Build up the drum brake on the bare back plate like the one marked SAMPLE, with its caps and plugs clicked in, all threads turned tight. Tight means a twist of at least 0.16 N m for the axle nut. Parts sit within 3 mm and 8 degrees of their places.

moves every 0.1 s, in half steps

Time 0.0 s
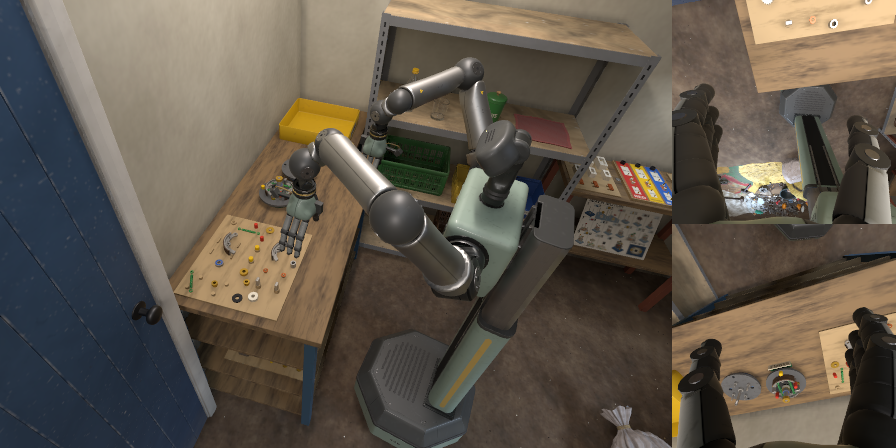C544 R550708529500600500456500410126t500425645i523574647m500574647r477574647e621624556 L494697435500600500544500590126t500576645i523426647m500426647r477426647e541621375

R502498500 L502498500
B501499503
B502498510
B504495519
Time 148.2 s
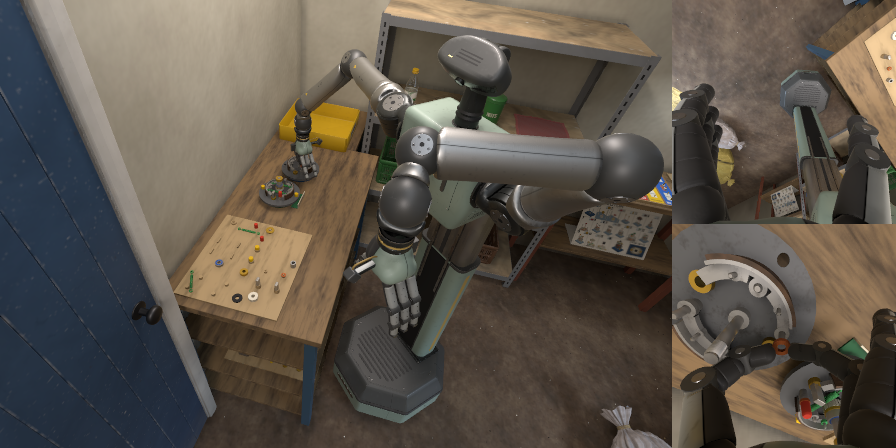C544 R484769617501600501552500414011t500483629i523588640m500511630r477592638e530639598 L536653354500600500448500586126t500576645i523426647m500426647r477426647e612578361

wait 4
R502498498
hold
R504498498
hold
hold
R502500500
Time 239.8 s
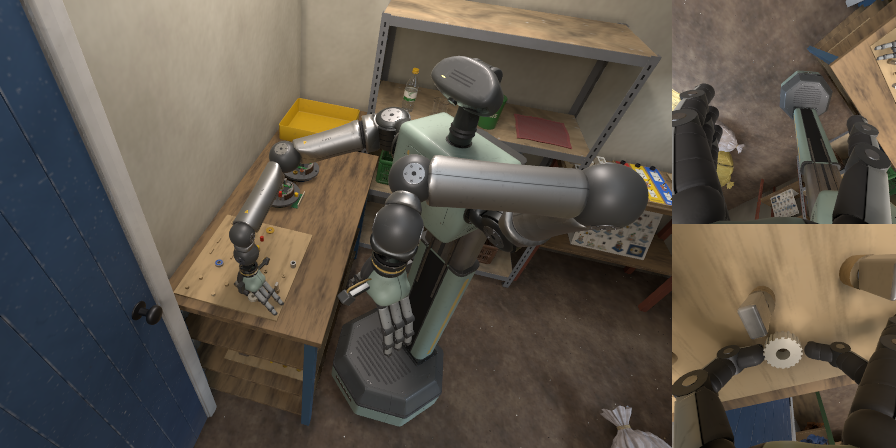C544 R453788441503600499590497455036t500473629i523599632m500526631r477602629e477678500 L534662350500600500448500585126t500576645i523426647m500426647r477426647e611587358

Rm500495500
Rt500502500m500495500
Rm500495500
Rt500499500m500498499
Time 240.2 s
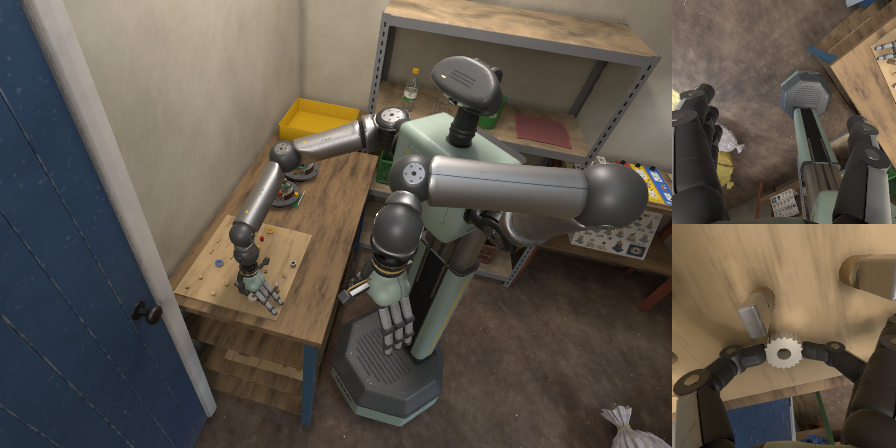C544 R453788441503600499590497455029t500475629i523599632m500522631r477602629e477678500 L534662350500600500448500585126t500576645i523426647m500426647r477426647e611587358

Rt500500499i500501499m500496498r500496503
Rt500501498i500497502m500495497r500494505
Rt500504499i500495504m500494498r500494505
Rt500504499i500495504r500494505
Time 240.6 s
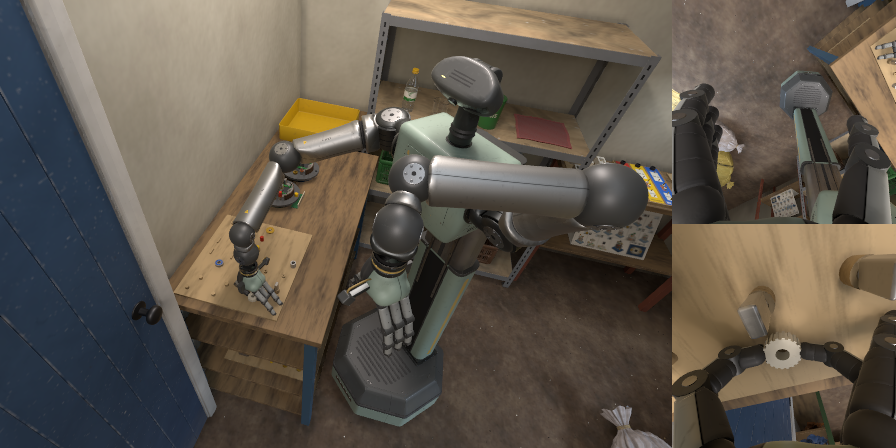C544 R453788441503600499590497455028t500475628i523594636m500521630r477597634e477678500 L534662350500600500448500585126t500576645i523426647m500426647r477426647e611587358

Ri500497502r500494505
Rt500504499i500497502r500493505
Rr500493504
Ri500495503m500494498r500496503
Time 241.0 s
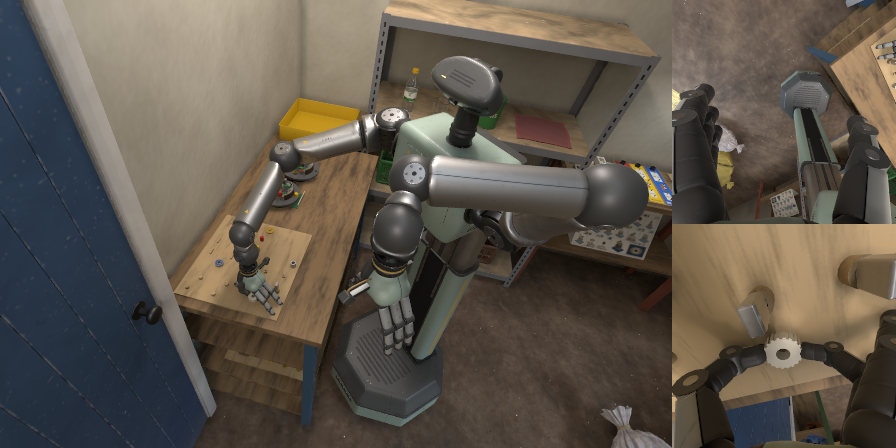C544 R453788441503600499590497456028t500475629i523593637m500521630r477592638e477678500 L534662350500600500448500585126t500576645i523426647m500426647r477426647e611587358

Ri500495503r500494504
R500500502t500505498i500495503m500493497r500493504
R500498502t500507497i500494504m500489495r500497502
R500498502t500508497i500493504m500488495r500496502
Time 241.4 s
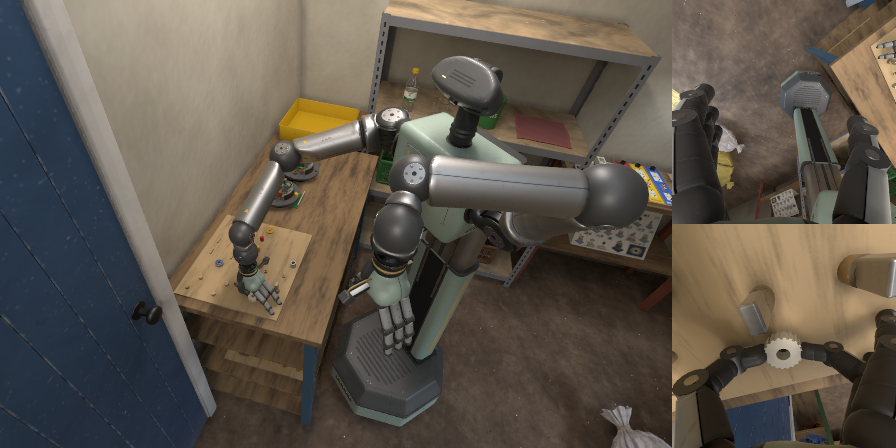C544 R453787441503600499590497456027t500476628i523590639m500521630r477590639e477678500 L534662350500600500448500585126t500576645i523426647m500426647r477426647e611587358

R500496502m500487495r500494503
R502492502t500508497r500495503
R502488502i500494503r500494503
R502482502i500494503r500494503
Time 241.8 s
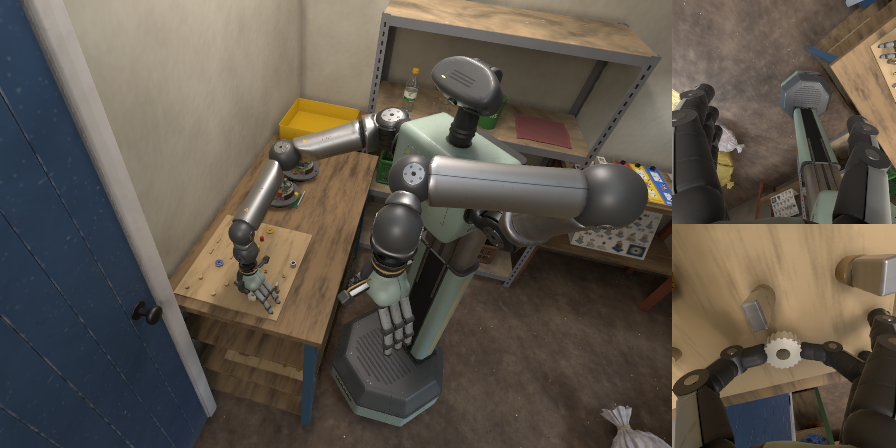C544 R453786441503600499589497455026t500476629i523584642m500520631r477584642e476677501 L534662350500600500448500585126t500576645i523426647m500426647r477426647e611587358

R502464504
R503444510i500495502r500495502
R504428522
R507416538e487450547
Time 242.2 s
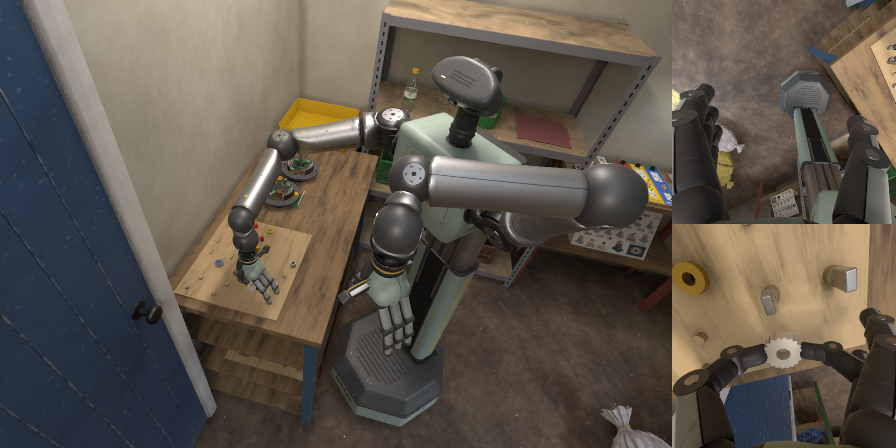C544 R453773444502600499589498455026t500476629i523578645m500520631r477579645e474671506 L534662350500600500448500585126t500576645i523426647m500426647r477426647e611587358

R513416565
R516424589e497448590
R518442609e508450606
R521460621e518466611
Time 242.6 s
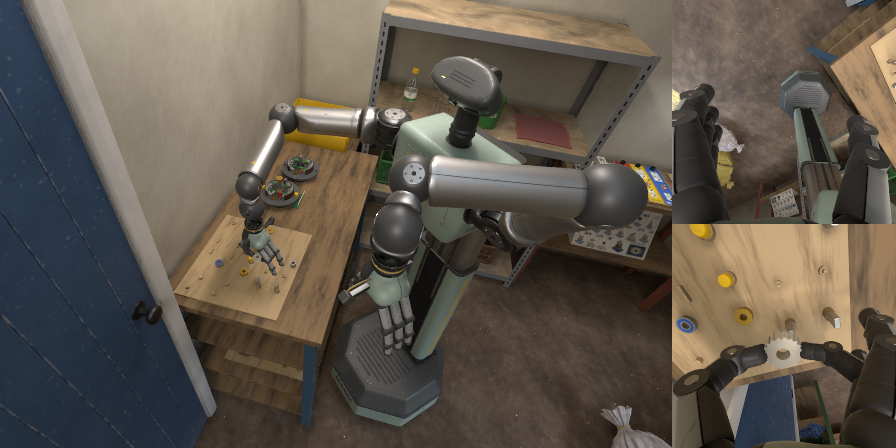C544 R455759461502600499590498455026t500476629i523578645m500520631r477578645e474659527 L534662350500600500448500585126t500576645i523426647m500426647r477426647e611587358

R523480625e526484608
R521492625
R521498625
R521498623
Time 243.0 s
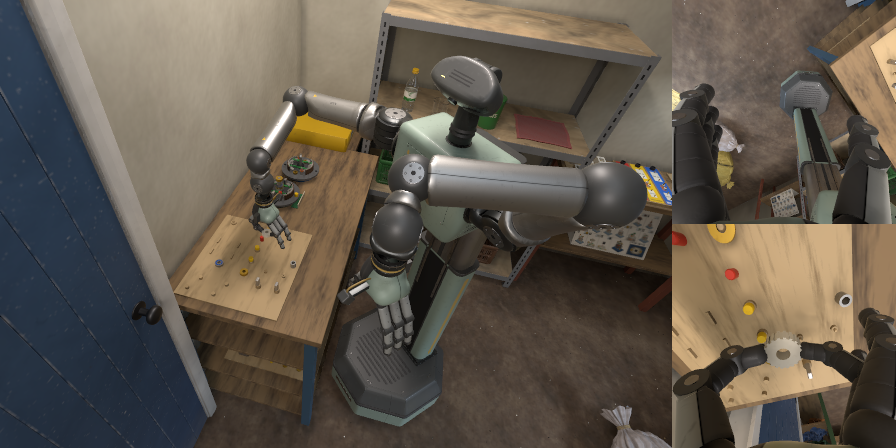C544 R460756492502600499590498456026t500476629i523578645m500520631r477578645e482657553 L534662350500600500448500585126t500576645i523426647m500426647r477426647e611587358

R523500623
R521498623
R521498623
R523498625
